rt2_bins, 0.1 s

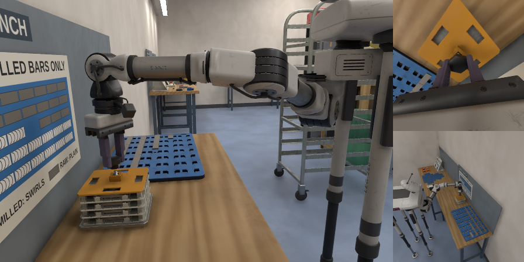R 783 306 143, 0 -1 -100, 34 94 0, 33. Base. Camera 462 926 377, 17 -95 -24, -99 -17 -3

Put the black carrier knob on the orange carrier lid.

0 128 128 126 128 128 129 196 128 128 128
